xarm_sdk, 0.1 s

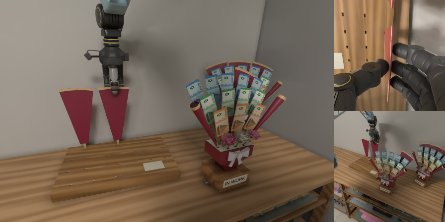R 970 51 316, 10 -2 -99, 97 -21 11, 0, tips 0 -13 176, 30 12 178, 0 10 178, -30 13 178. Base. Camera 188 232 490, 82 -47 -33, -49 -87 3
arm.set_servo_cartesian([970.3, 51.5, 315.5, 174.0, -0.2, 77.9])
arm.set_gripper_position(0)
arm.move_thumb(0.0, -12.7, 176.1)
arm.move_index(30.3, 12.4, 177.9)
arm.move_middle(0.0, 10.4, 178.3)
arm.move_ring(-30.3, 12.7, 177.6)
base.move(0.0, 0.0, 0.0)

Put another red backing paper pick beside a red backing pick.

arm.set_servo_cartesian([970.5, 51.6, 317.3, 174.0, -0.2, 77.9])
arm.move_thumb(0.0, -11.7, 176.1)
arm.move_index(30.3, 8.6, 177.9)
arm.move_middle(0.0, 9.4, 178.3)
arm.move_ring(-30.3, 8.7, 177.6)
